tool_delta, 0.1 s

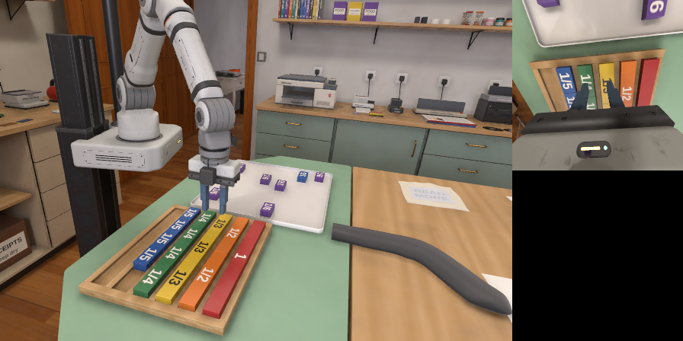R -81 369 668, 0 100 0, 96 0 -29, 34. Base. Camera 1295, 2 37 93, 100 -6 0

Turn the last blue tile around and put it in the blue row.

R551520500500500500500 B500500500
